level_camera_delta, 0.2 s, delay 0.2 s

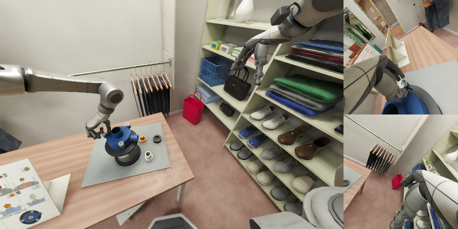R 261 172 399, 0 100 0, -13 0 99, 104, tips 9 -10 133, 25 112 135, 7 113 135, -11 113 131. L -351 471 366, 0 100 0, 82 0 58, 30, tips 15 -28 134, 26 -74 135, 7 -74 135, -11 -43 71. Base. Camera 699, 0 68 73, 100 0 0

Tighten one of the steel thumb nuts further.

R500500500500500500500 L500499501500506500489t501495500i500505500m500506501r500500500
